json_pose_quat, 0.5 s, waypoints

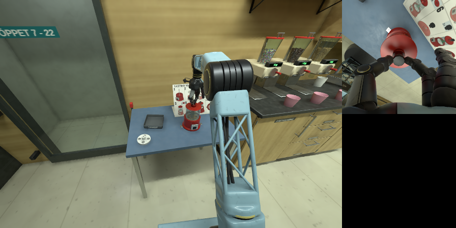R 826 -59 246, 0 0 -100, 75 -67 0, 27, tips 0 -27 176, 30 99 175, 0 24 178, -30 100 175. Base. Head -6 35. Camera 28 195 703, 81 -8 -58, -10 -100 0
{"arm": {"position": [0.826, -0.059, 0.246], "rotation": [0.001, 0.913, 0.408, -0.002], "gripper": 0.027, "thumb": [0.000, -0.027, 0.176], "index": [0.030, 0.099, 0.175], "middle": [0.000, 0.024, 0.178], "ring": [-0.030, 0.100, 0.175]}, "base": [0.000, 0.000, 0.000], "head": [-0.096, 0.619]}

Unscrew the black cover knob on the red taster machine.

{"arm": {"position": [0.826, -0.059, 0.248], "rotation": [0.001, 0.650, 0.760, -0.001], "gripper": 0.013, "thumb": [0.000, -0.012, 0.170], "index": [0.030, 0.095, 0.176], "middle": [0.000, 0.002, 0.169]}}
